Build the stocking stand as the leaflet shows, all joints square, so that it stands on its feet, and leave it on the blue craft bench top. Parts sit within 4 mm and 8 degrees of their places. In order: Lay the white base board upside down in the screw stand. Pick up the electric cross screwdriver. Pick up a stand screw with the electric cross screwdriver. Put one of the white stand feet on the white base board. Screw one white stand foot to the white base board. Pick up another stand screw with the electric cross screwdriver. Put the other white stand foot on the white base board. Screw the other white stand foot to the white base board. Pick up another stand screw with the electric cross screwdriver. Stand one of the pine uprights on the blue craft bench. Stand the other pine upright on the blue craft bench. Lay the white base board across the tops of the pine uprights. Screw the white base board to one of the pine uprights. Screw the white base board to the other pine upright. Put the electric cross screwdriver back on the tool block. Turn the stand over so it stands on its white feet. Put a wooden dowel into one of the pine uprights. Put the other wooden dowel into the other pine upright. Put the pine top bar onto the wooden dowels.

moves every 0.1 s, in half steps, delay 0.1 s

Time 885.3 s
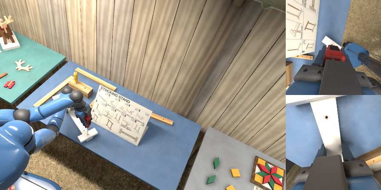C551 R420887508500600500579500561049e410834428 L462835453526596487455500411046e376800431

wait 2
L500500500
L500502500
L499504498
L499508498
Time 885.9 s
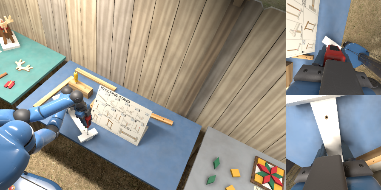C551 R420887508500600500579500561049e410834428 L462836453526596487455500411046e376800431

L500508500
L498508501
L498506501
L500504500
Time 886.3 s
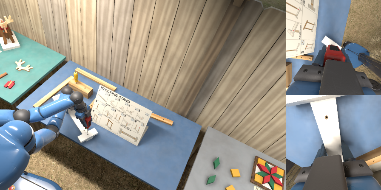C551 R420887508500600500579500561049e410834428 L462838453526596487455500411046e375801431

hold
hold
hold
L499500498
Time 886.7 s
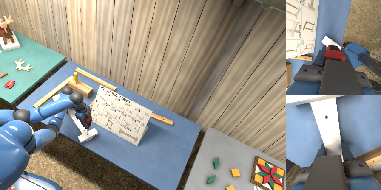C551 R420887508500600500579500561049e410834428 L463838453526596487455500411046e375801431

L499506498
L497510499
L496514499
L496518499
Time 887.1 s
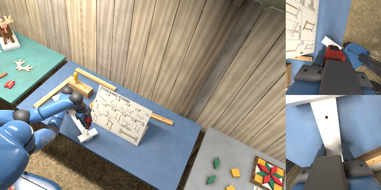C551 R419887507500600500579500561049e410834428 L463839453527595487455501411046e375802431

hold
L497520499
hold
L497522499
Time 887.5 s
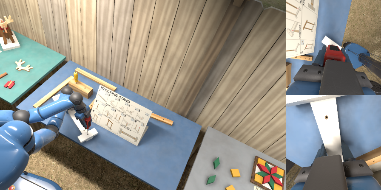C551 R419887507500600500579500561049e410834428 L462839453527595487455501411046e375802431

hold
hold
L497522499499502503500
hold
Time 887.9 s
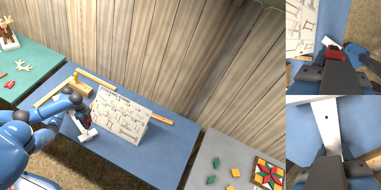C551 R419887507500600500579500561049e410834428 L462839453527595487455501411046e375802431

hold
hold
L499522498
hold
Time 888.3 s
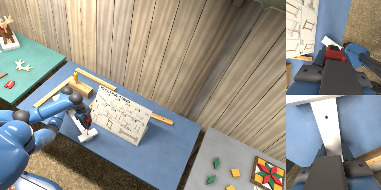C551 R419887507500600500579500561049e410834428 L462840453527595487455501411046e375802431

hold
L497520499
hold
hold
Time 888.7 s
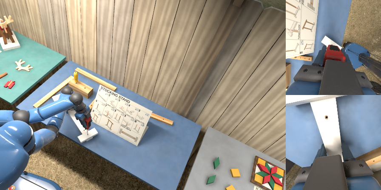C551 R419887507500600500579500561049e410834428 L462840453527595487455501411046e375802431

hold
hold
L497520499
L497524499
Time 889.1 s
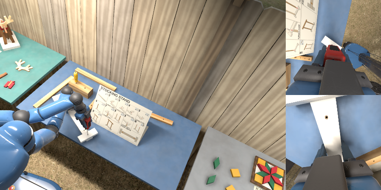C551 R419887507500600500579500561049e410834428 L462840453527595487455501411046e375802431

L497528499
L497530497
hold
L497532499
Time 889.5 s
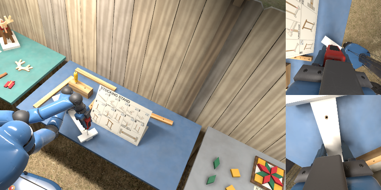C551 R419887507500600500579500561049e410834428 L462840453528595487455501411046e374803431

hold
hold
hold
L497530497
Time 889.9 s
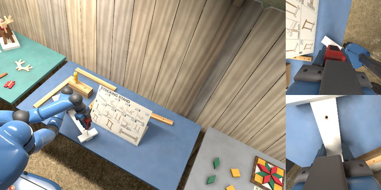C551 R419887507500600500579500561049e410834428 L462841453528595487455501410046e374803431

L497532497
hold
hold
L497532499
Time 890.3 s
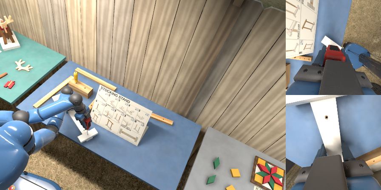C551 R419887507500600500579500561049e410834428 L462841453528595488456501410046e374803431

L497532499
hold
L497534497
hold
